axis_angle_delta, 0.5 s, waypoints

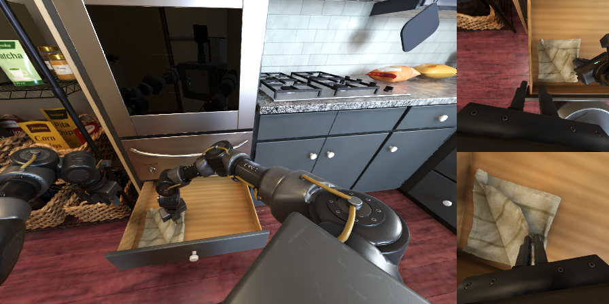R 598 -162 402, 21 0 -98, -10 -100 -2, 7. L 676 9 616, 13 -5 -99, -77 -64 -7, 25. Camera 113 -61 1118, 58 -56 -59, -70 -72 0

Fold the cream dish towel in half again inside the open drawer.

right position: 0.3 7.1 3.7; rotation: 0.98 0.09 0.15 20.3; gripper: 0.7
left position: 0.0 0.0 0.0
